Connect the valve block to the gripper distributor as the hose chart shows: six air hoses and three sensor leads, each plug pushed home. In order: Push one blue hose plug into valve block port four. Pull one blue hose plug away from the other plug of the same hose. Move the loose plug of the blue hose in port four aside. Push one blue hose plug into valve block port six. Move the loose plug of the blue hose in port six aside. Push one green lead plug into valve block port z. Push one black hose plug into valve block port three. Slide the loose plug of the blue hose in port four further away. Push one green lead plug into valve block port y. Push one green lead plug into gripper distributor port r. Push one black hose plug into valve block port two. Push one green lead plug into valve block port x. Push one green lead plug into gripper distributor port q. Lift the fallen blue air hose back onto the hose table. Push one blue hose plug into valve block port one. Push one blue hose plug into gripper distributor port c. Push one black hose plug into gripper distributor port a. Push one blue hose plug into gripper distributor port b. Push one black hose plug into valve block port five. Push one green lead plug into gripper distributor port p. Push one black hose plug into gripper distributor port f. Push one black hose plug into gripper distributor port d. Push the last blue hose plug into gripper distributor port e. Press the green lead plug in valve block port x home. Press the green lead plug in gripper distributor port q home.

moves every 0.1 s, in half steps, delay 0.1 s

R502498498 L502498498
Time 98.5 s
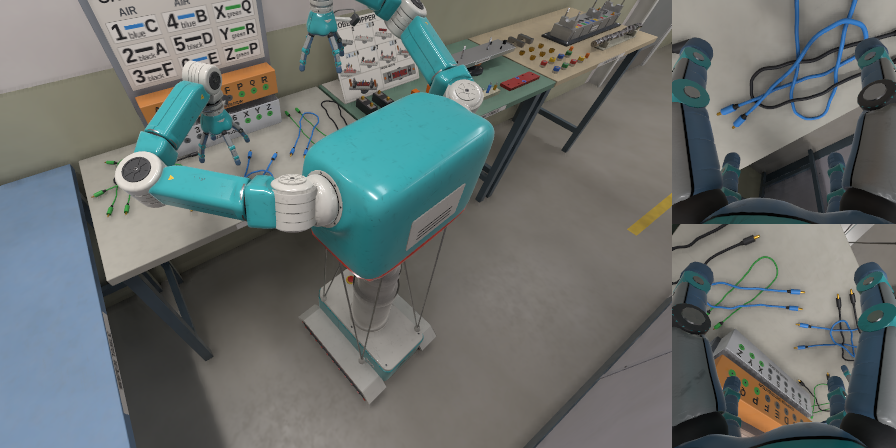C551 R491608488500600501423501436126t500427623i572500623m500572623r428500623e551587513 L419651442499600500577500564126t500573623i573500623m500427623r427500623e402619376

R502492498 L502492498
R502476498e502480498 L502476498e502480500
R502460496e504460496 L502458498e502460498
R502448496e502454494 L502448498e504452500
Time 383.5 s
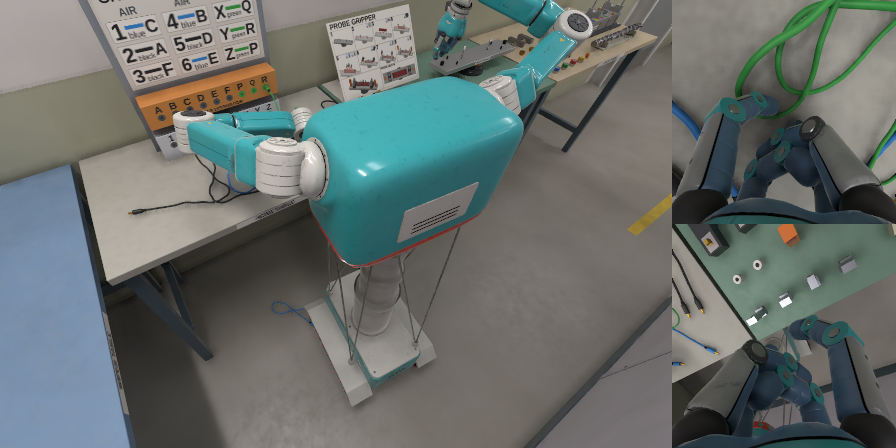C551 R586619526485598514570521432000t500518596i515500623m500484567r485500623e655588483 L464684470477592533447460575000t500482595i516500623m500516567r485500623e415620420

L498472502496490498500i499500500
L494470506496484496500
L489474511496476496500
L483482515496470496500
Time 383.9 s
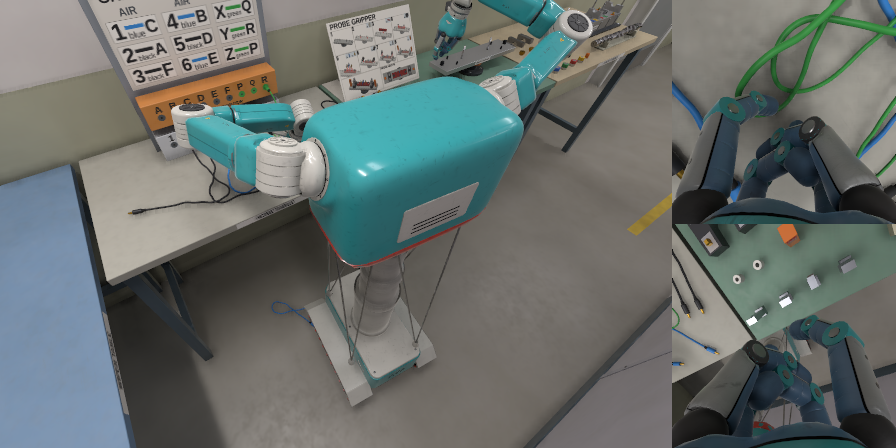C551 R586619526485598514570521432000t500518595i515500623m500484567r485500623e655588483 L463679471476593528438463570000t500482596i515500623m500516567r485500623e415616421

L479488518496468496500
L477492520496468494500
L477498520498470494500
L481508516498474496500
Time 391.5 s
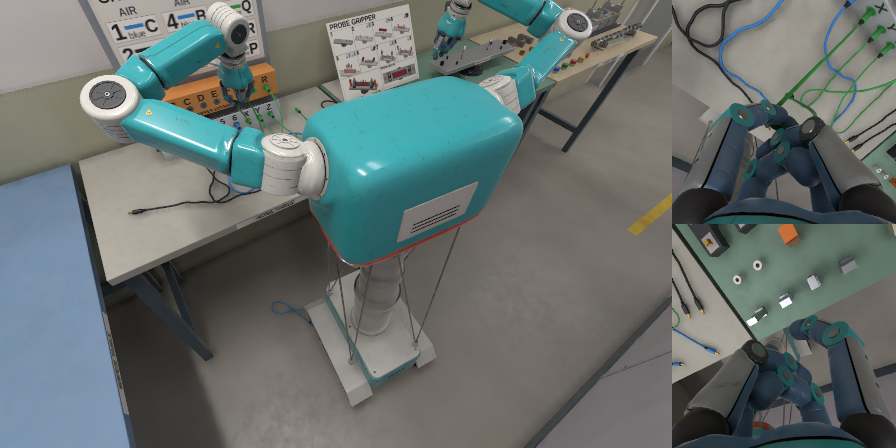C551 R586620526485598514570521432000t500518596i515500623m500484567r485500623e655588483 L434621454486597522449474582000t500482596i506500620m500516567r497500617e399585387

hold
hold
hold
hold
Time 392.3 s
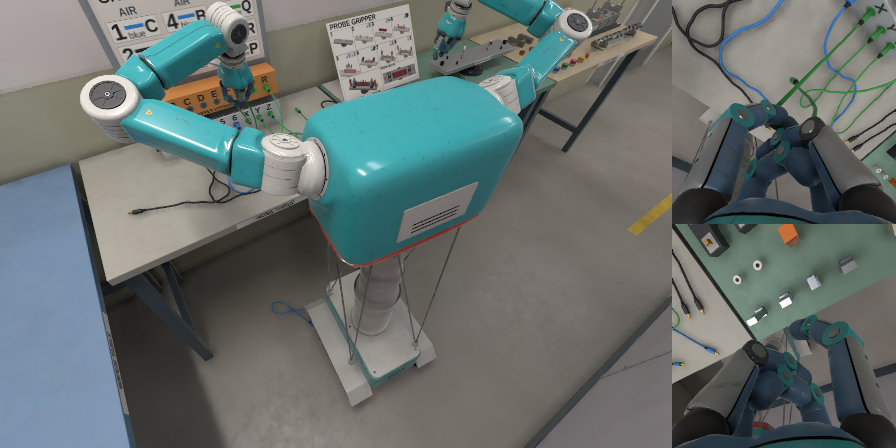C551 R586620526485598514570521432000t500518595i515500623m500484567r485500623e655588483 L434621454486597522449474582000t500482596i505500620m500516567r497500617e399585387

hold
hold
hold
hold
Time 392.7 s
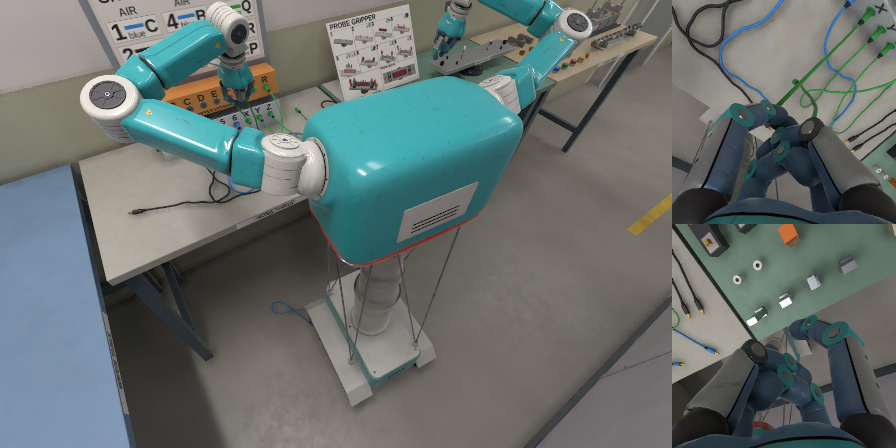C551 R586620526485598514570521432000t500518595i515500623m500484567r485500623e655588483 L434621454486597522449474582000t500482595i505500620m500516567r497500617e399585387

hold
hold
hold
hold
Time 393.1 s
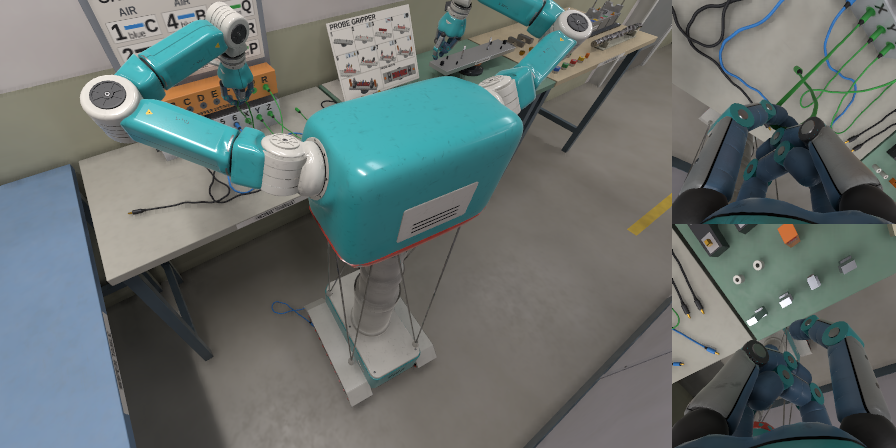C551 R586620526485598514570521432000t500518595i515500623m500484567r485500623e655588483 L434621454486597522449474582000t500482596i505500620m500516567r497500617e399585387

hold
hold
hold
hold
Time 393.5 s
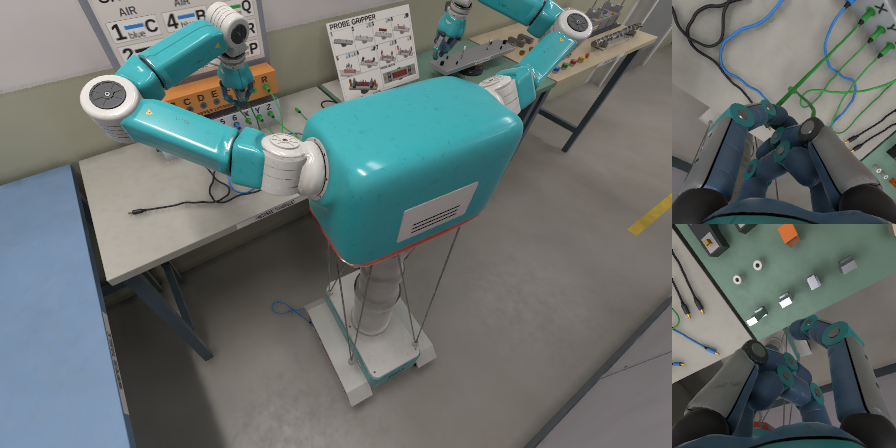C551 R586620526485598514570521432000t500518596i515500623m500484567r485500623e655588483 L434620454486597522449474582000t500482595i505500620m500516567r497500617e399585387

hold
hold
hold
hold
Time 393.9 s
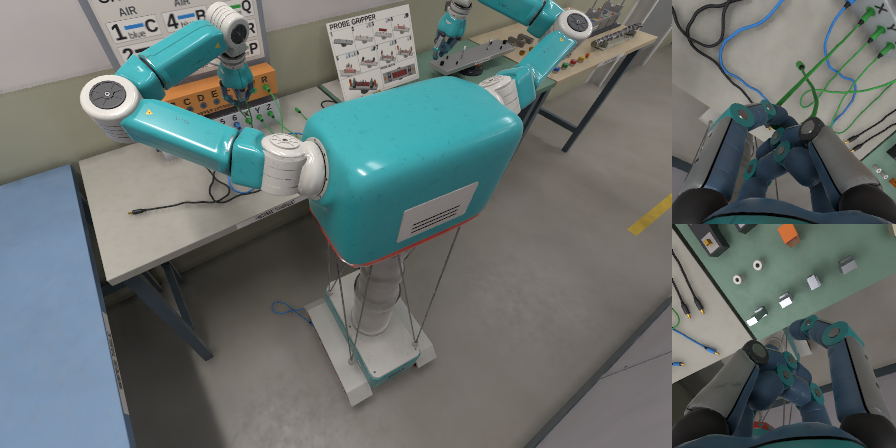C551 R586620526485598514570521432000t500518595i515500623m500484567r485500623e655588483 L434620454486597522449474582000t500482596i505500620m500516567r497500617e399585387

hold
hold
hold
hold
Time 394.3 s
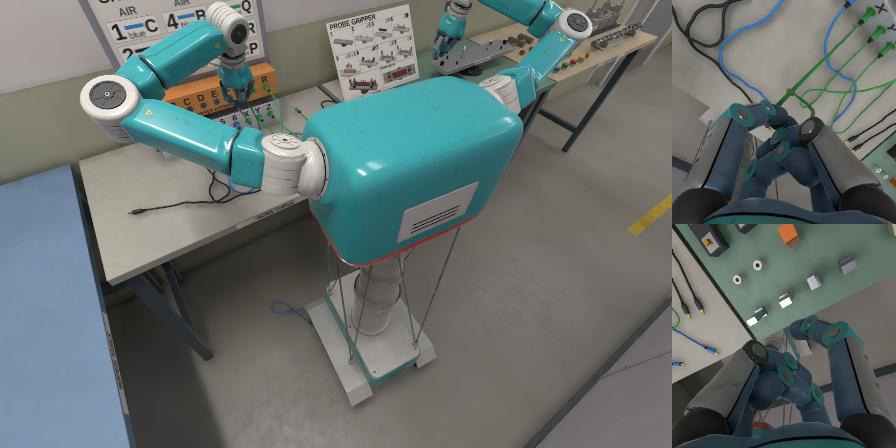C551 R586620526485598514570521432000t500518595i515500623m500484567r485500623e655588483 L434620454486597522449474582000t500482595i505500620m500516567r497500617e399585387

Lt500495490
hold
hold
hold
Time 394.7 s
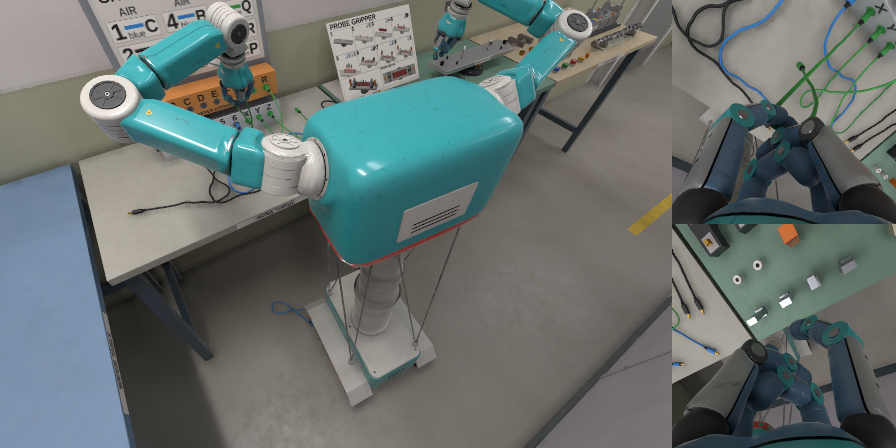C551 R586620526485598514570521432000t500518595i515500623m500484567r485500623e655588483 L434620454486597522449474582000t500482595i505500620m500516567r497500617e399585387

hold
hold
hold
hold
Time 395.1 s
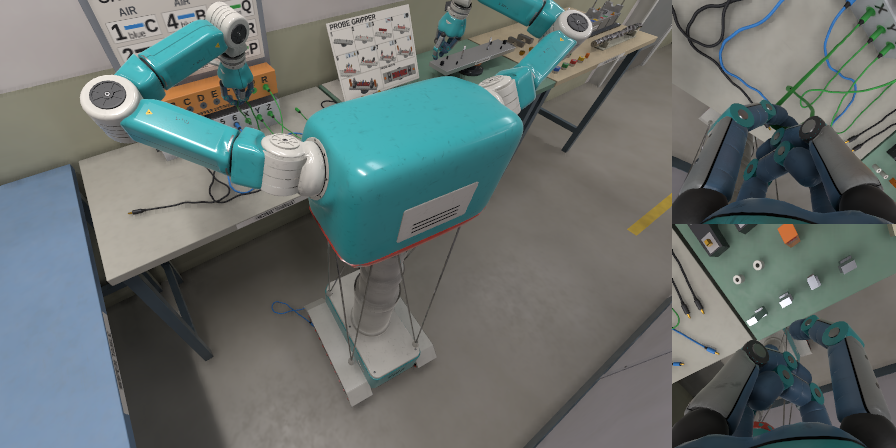C551 R586620526485598514570521432000t500518595i515500623m500484567r485500623e655588483 L434620454486597522449474582000t500482596i505500620m500516567r497500617e399585387

hold
Lt500494489
hold
hold
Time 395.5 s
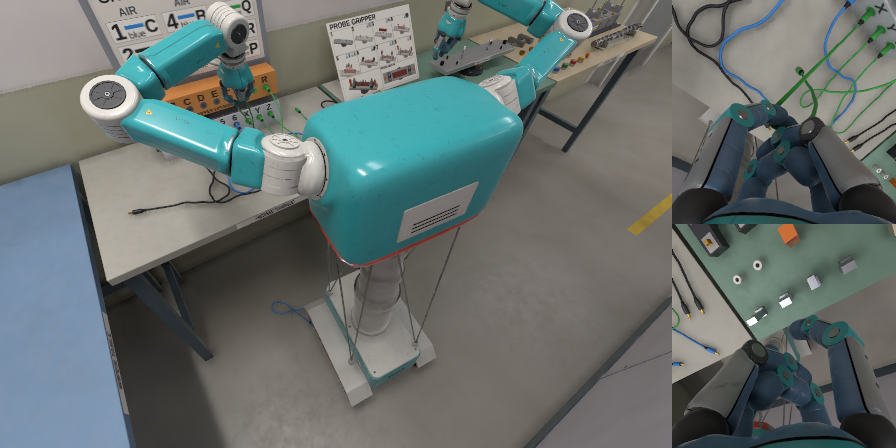C551 R586620526485598514570521432000t500518596i515500623m500484567r485500623e655588483 L434620454486597522449474582000t500482595i505500620m500516567r497500617e399585387

hold
hold
hold
hold
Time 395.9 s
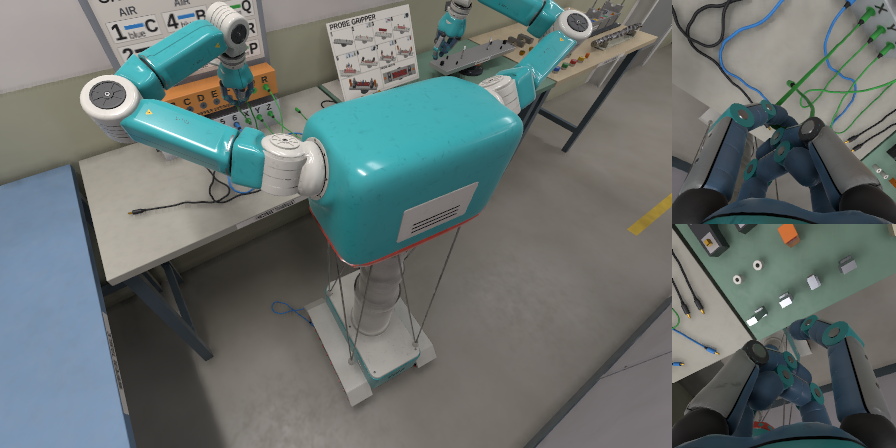C551 R586620526485598514570521432000t500518595i515500623m500484567r485500623e655588483 L434620454486597522449474582000t500482596i505500620m500516567r497500617e399585387

hold
hold
hold
L496496496
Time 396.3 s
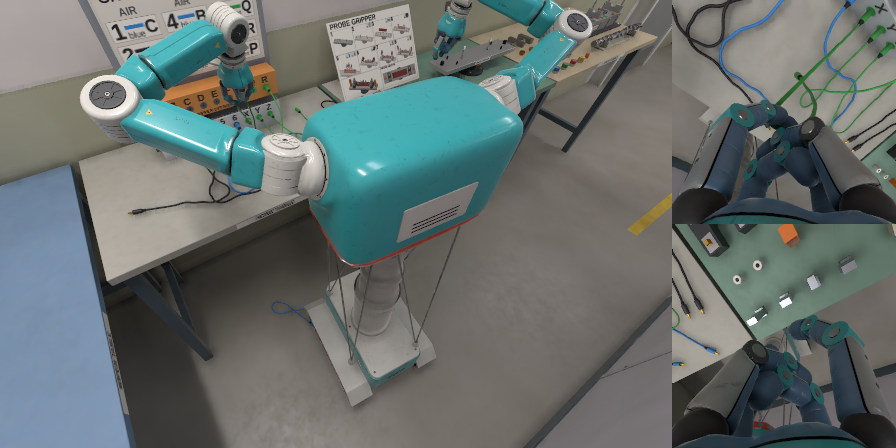C551 R586620526485598514570521432000t500518595i515500623m500484567r485500623e655588483 L434620454486597522449474582000t500482595i505500620m500516567r497500617e399585387

L488500497
L476508498500498500500t500495490
L470514500
L478526502
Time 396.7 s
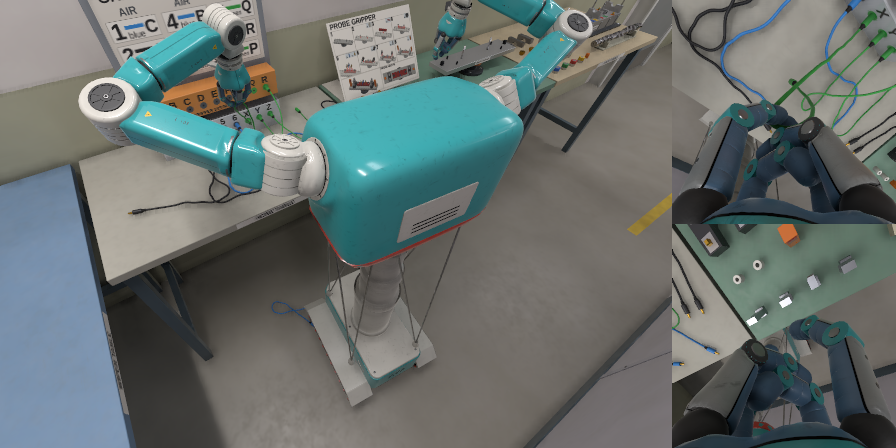C551 R586619526485598514570521432000t500518595i515500623m500484567r485500623e655588483 L431622454486597522448474582000t500482595i505500620m500516567r497500617e399586384

L494534498
L512534495
L525532492
L531532492
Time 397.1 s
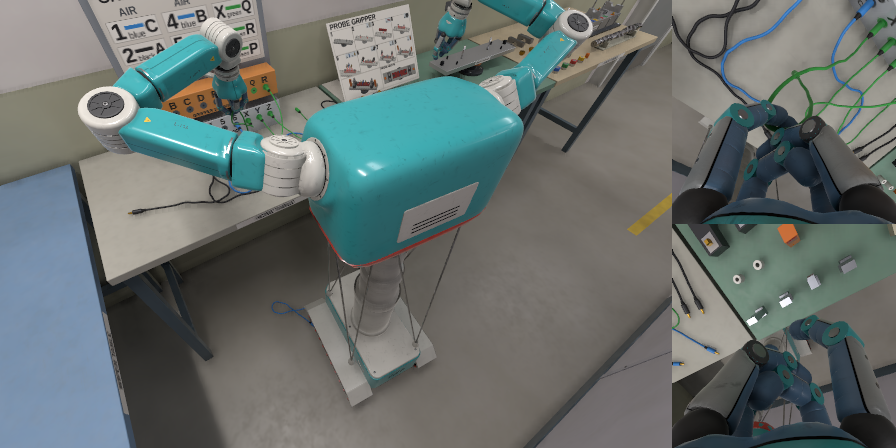C551 R586619526485598514570521432000t500518595i515500623m500484567r485500623e655588483 L430630454486597522448474582000t500482596i505500619m500516567r497500617e398589384

L531532492
L530532494t500494489
L530532494
L530534494
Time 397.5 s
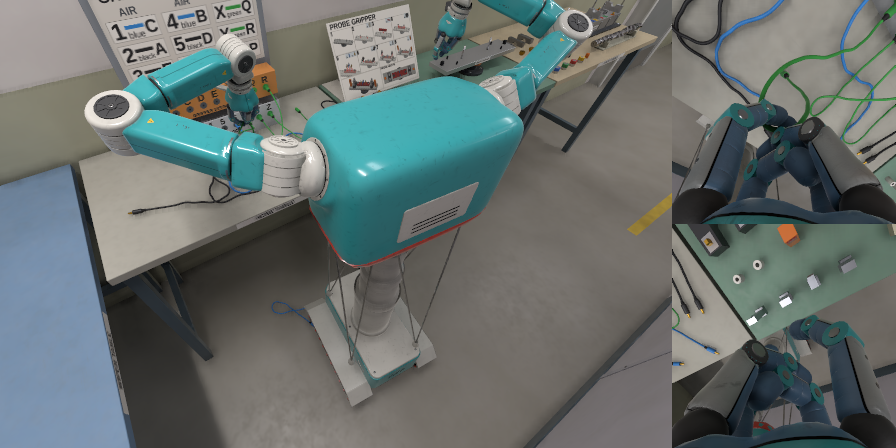C551 R586619526485598514570521432000t500518596i515500623m500484567r485500623e655588483 L437637453486597522448474582000t500482595i505500619m500516567r497500617e398593388

L530534494
L528532496
L526530496
L522524496
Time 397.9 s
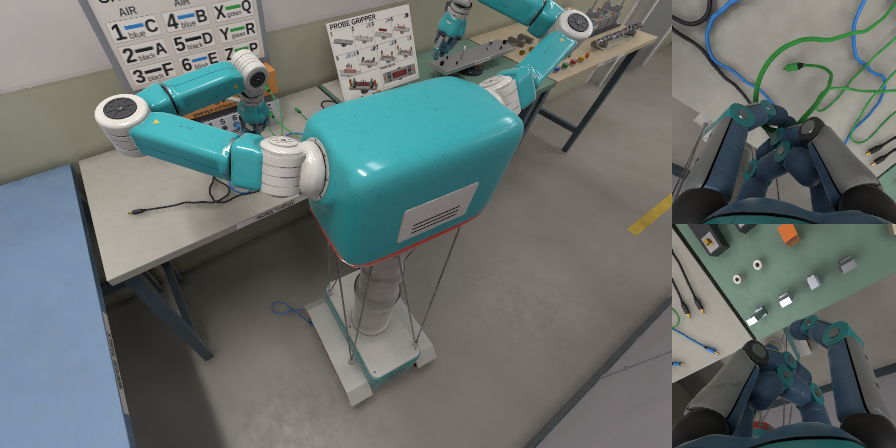C551 R586619526485598514570521432000t500518595i515500623m500484567r485500623e655588483 L443645452486597522448474582000t500482596i505500619m500516567r497500617e399597392

L514516497
L508506497t500495489
hold
hold
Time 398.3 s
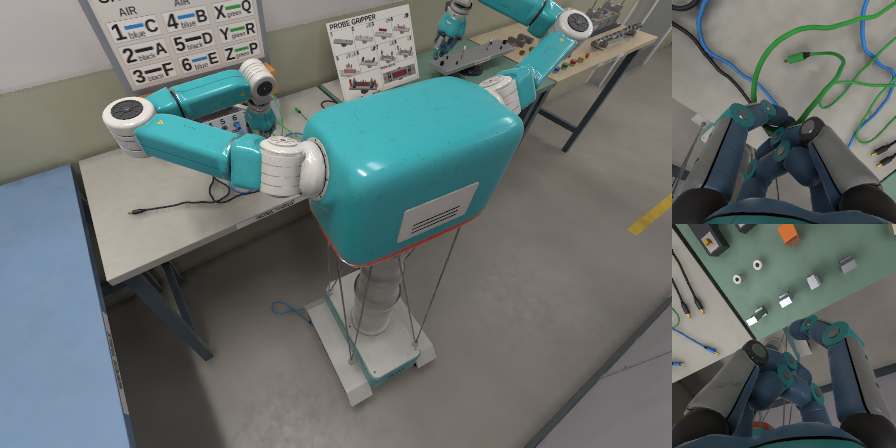C551 R586619526485598514570521432000t500518595i515500623m500484567r485500623e655588483 L446649452486597522448474582000t500482595i505500619m500516567r497500617e399599393

hold
L502504498500504500500
L502512498500508500500e500502498
L506522500500512500500e498508498
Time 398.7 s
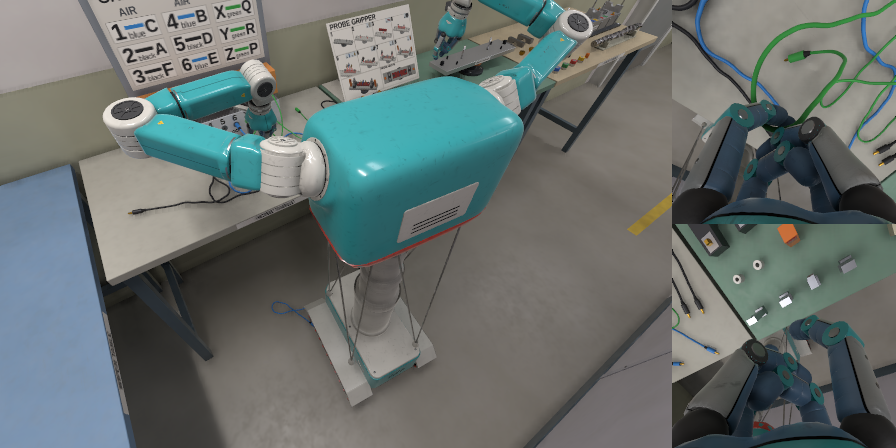C551 R586619526485598514570521432000t500518595i515500623m500484567r485500623e655588483 L446650452487597522450474583000t500482595i505500619m500516567r497500617e399599393

L508530499502518500500e498514498
L510536499500522500500
L506528500500518500500
L504514498
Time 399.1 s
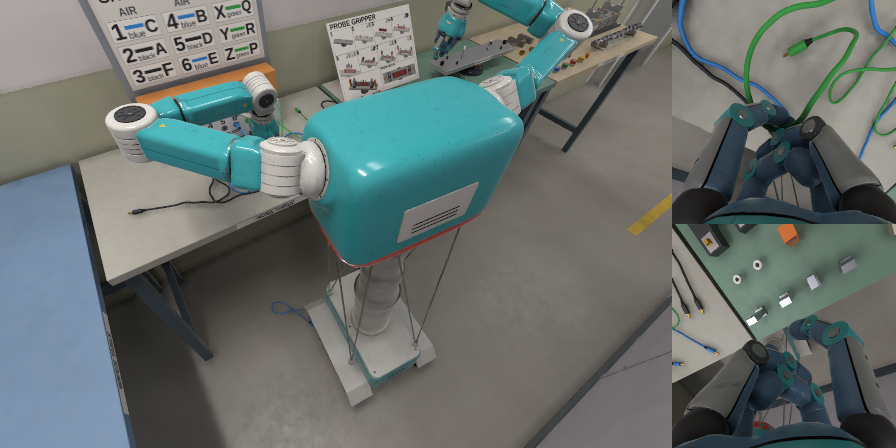C551 R586619526485598514570521432000t500518595i515500623m500484567r485500623e655588483 L448657452490597523462474589000t500482595i505500619m500516567r497500617e399602393

hold
hold
hold
L504520500500512500500
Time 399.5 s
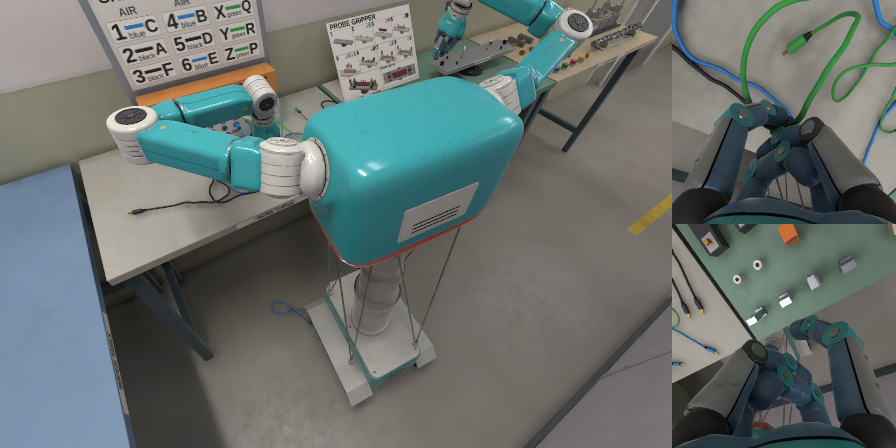C551 R586619526485598514570521432000t500518596i515500623m500484567r485500623e655588483 L448658452490597524463474589000t500482595i505500619m500516567r497500617e399603393

L506540500500522500500
L506544500502524500500
L504536500502522500500
L504526498500516500500
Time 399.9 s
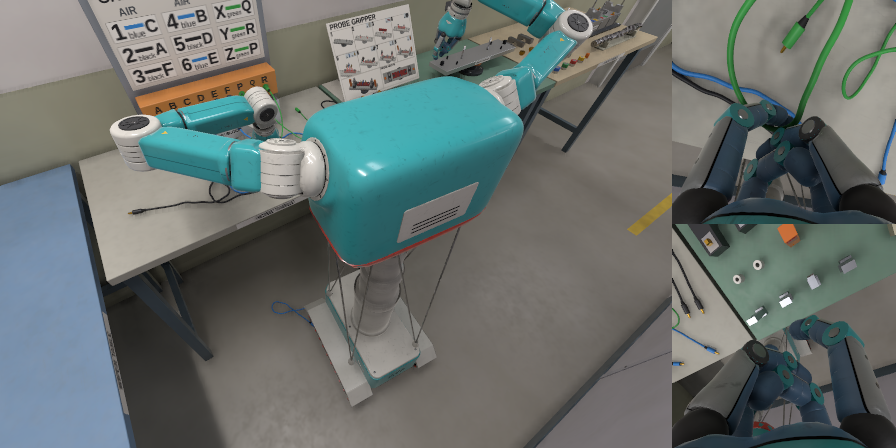C551 R586619526485598514570521432000t500518595i515500623m500484567r485500623e655588483 L449666452494597525477474594000t500482595i505500619m500516567r497500617e398607392

L502514498500508500500
hold
hold
hold
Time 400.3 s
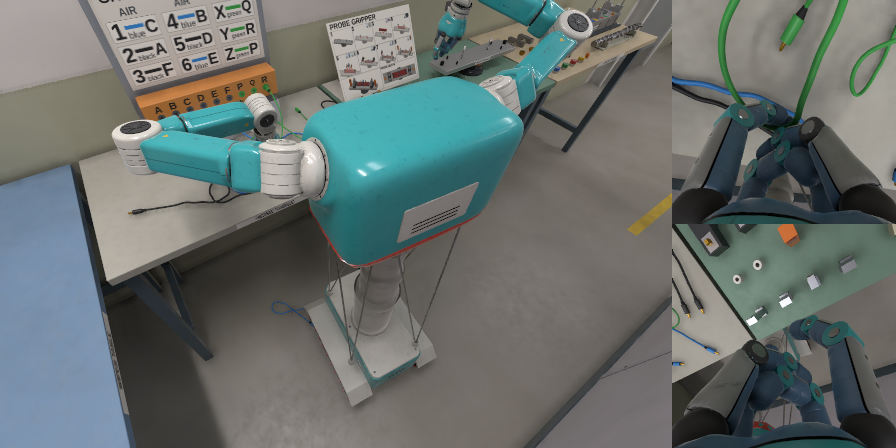C551 R586619526485598514570521432000t500518595i515500623m500484567r485500623e655588483 L449669452495597525482474595000t500482595i505500619m500516567r497500617e398609391

hold
L504500502500506500500
L506506506500516500500
L509512509500526500500
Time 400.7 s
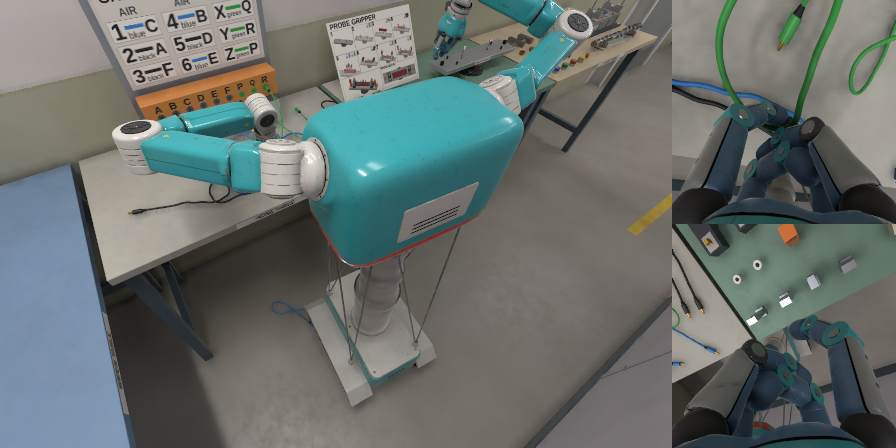C551 R586619526485598514570521432000t500518595i515500623m500484567r485500623e655588483 L450669452496597526486474596000t500482595i505500619m500516567r497500617e398609391

L509510509500528500500
L506504504
hold
hold
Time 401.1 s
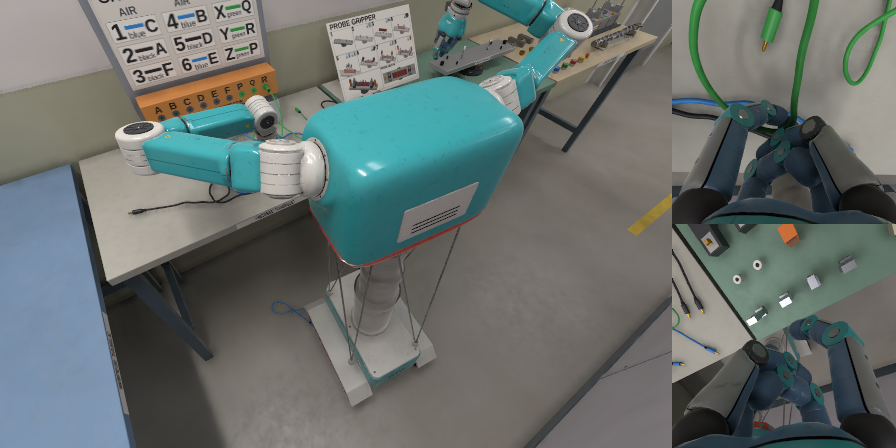C551 R586619526485598514570521432000t500518595i515500623m500484567r485500623e655588483 L451672454500597526500474597000t500482595i505500619m500516567r497500617e399611392

L509510507498520500500
L515522517496540500500
L515526517496542500500
L511522513496534500500
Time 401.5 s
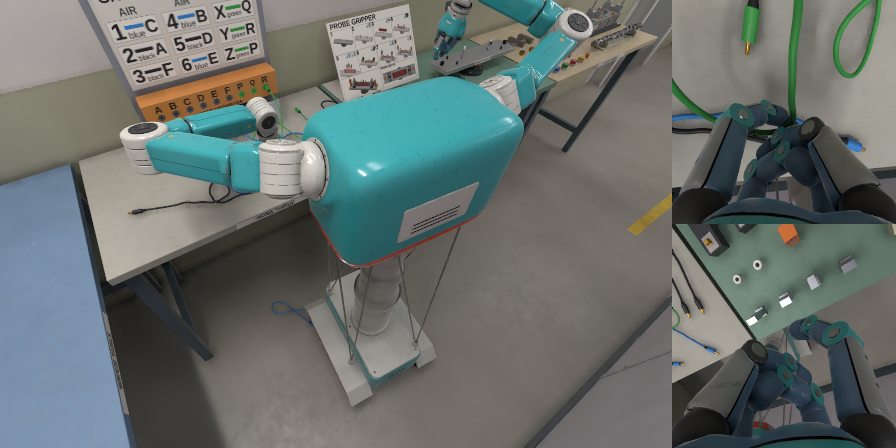C551 R586619526485598514570521432000t500518596i515500623m500484567r485500623e655588483 L453675456504597523518477596000t500482595i505500619m500516567r497500617e399612394

L509516507496524500500
L506508504498514502500
L502502502500508502500
L500500500500502500500
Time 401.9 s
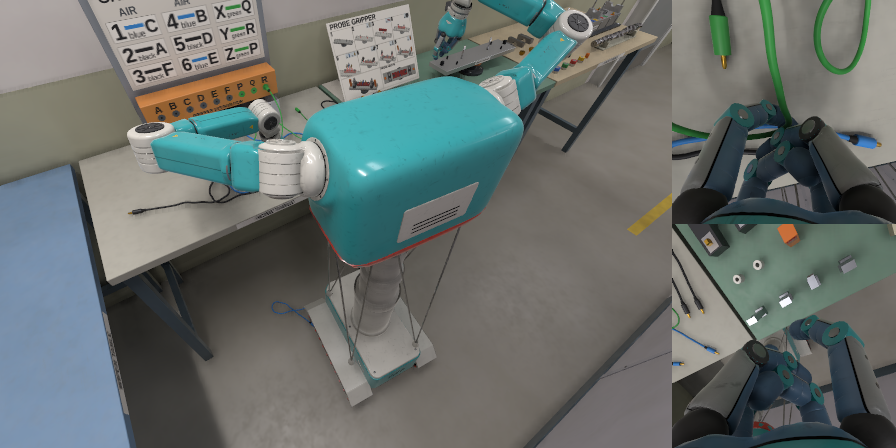C551 R586619526485598514570521432000t500518595i515500623m500484567r485500623e655588483 L455679458507598520533479592000t500482595i505500619m500516567r497500617e401614398

hold
hold
hold
hold
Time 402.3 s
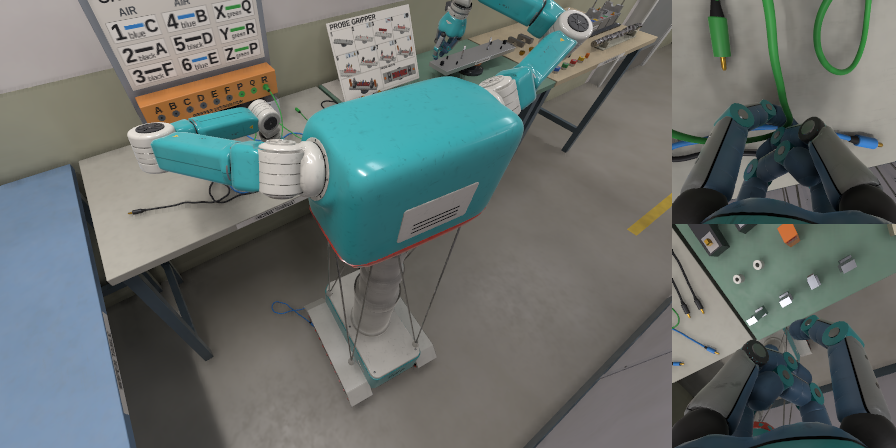C551 R586619526485598514570521432000t500518595i515500623m500484567r485500623e655588483 L455679458507598520533479592000t500482595i505500619m500516567r497500617e401614398

hold
hold
Li510500503r487500506
hold
